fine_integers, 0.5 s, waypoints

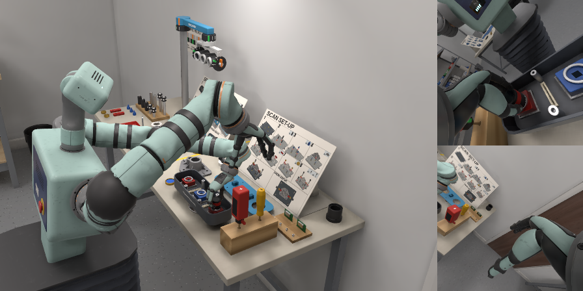R 391 -403 1263, 0 1 -100, 100 0 0, 81, tips 13 -10 103, 18 89 104, 3 90 105. L 499 -53 890, 0 0 -100, 96 29 0, 27, tips 13 -19 104, 18 -59 105, 3 -58 105. Base. Camera -110 -1119 1746, 45 77 -46, 87 -50 1
39110,-40347,126348,-22179,-22185,-103,8060,1270,-1043,10328,1778,8903,10426,344,8965,10527,49936,-5295,88958,18754,25200,-64,2661,1255,-1946,10441,1797,-5897,10546,309,-5838,10468,0,0,0

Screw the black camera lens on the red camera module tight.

39080,-40424,126338,-22177,-22184,-115,8060,1258,-1031,10331,1785,8896,10429,337,8960,10529,49950,-5358,88910,18750,25221,-7,2937,1258,-1822,10440,1789,-5997,10547,298,-6039,10462,10,-4,-1
